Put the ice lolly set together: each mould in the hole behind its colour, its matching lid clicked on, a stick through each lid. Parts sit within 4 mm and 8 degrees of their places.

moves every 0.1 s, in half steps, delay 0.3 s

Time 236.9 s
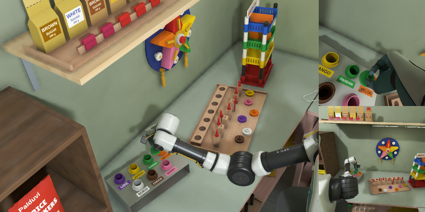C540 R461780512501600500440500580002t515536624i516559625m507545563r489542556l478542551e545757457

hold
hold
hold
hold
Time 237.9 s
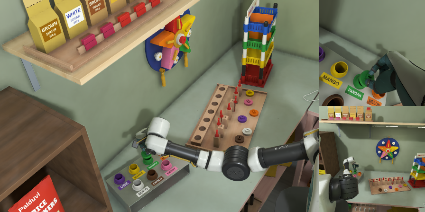C540 R453783510500600500437500578002t515536624i516559625m507545563r489542556l478542551e540749457

R502506493501500502500
R501516491
R502518493501500502500
R501510497
R503512497
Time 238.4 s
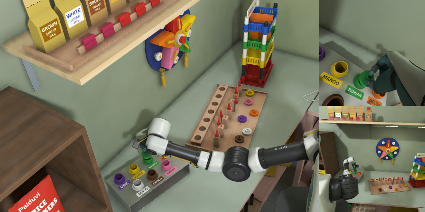C540 R454784510500600500437500578002t515536624i516559625m507545563r489542556l478542551e540750457

R501510497
R501506497
hold
hold
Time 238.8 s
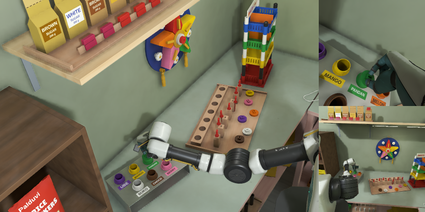C540 R454788510499600500437499578002t515536624i516559625m507545563r489542556l478542551e541752456

R501502497
R501506497
R503510497
R503516497
R503520497
R503524497
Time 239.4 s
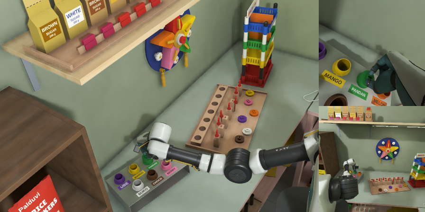C540 R453788510498600501437498578002t515535624i516559625m507545563r489542556l478542551e541752456

R503528497
R503534497
R503538497
R503542497
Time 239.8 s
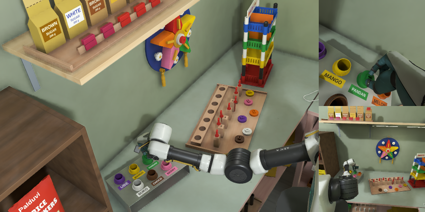C540 R453788510498600501437498578002t515535624i516559625m507545563r489542556l478542551e541752456

R503548497
R496502501500500500500
hold
hold
